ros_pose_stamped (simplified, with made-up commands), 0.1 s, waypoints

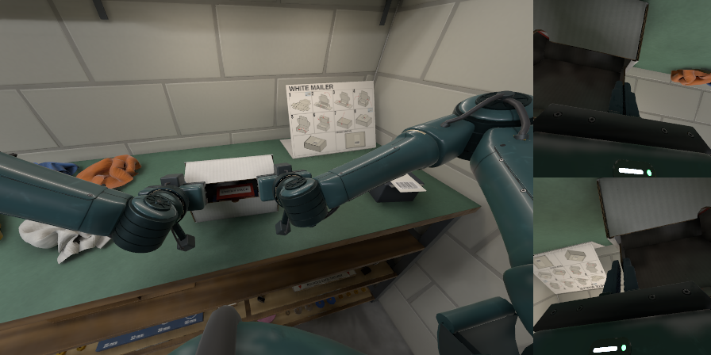R 484 -115 959, 91 -1 -42, 0 100 -2, 7. L 489 104 959, 90 -4 -43, 5 100 2, 2. Base. Camera 114 -17 1245, 78 -16 -61, -20 -98 0
right_pose: {position: {x: 0.4842, y: -0.1146, z: 0.9585}, orientation: {x: -0.005, y: 0.844, z: -0.009, w: 0.536}}
right_gripper: {position: 0.0070}
left_pose: {position: {x: 0.4886, y: 0.1042, z: 0.9587}, orientation: {x: 0.025, y: 0.844, z: -0.007, w: 0.535}}
left_gripper: {position: 0.0017}
base: {forward: 0.0000, left: 0.0000, turn_left: 0.000}

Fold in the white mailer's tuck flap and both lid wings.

right_pose: {position: {x: 0.4851, y: -0.1139, z: 0.9591}, orientation: {x: -0.004, y: 0.842, z: -0.010, w: 0.539}}
right_gripper: {position: 0.0191}
left_pose: {position: {x: 0.4888, y: 0.1047, z: 0.9583}, orientation: {x: 0.024, y: 0.846, z: -0.008, w: 0.533}}
left_gripper: {position: 0.0000}
base: {forward: 0.0002, left: 0.0002, turn_left: 0.000}
